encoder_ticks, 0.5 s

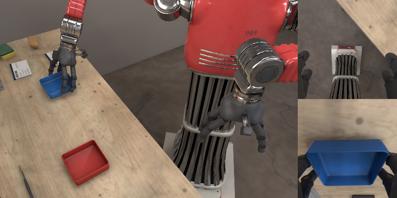R joints 48 128 -82 125 -110 35 147, 229 -647 937, 31 -27 -91, 65 76 0, 108, tips 18 -62 148, 18 63 148, -18 62 148, -18 -62 148. L joints 104 13 -87 82 -80 97 -20, 518 -4 1097, 0 0 -100, 0 -100 0, 126, tips 18 74 147, 18 -74 147, -18 -74 147, -18 74 147. Torso joints 450. Camera 957 -129 1625, -70 -14 -70, -20 98 0
2595,3499,1110,3473,799,2445,3723,108,18,-62,148,18,63,148,-18,62,148,-18,-62,148,3231,2191,1063,2976,1138,3155,1820,126,18,74,147,18,-74,147,-18,-74,147,-18,74,147,450

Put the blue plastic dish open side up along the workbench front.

2587,3544,1166,3482,896,2468,3653,93,18,-25,148,18,4,142,-18,5,142,-18,-4,142,3231,2191,1063,2976,1138,3155,1820,126,18,74,147,18,-74,147,-18,-74,147,-18,74,147,450
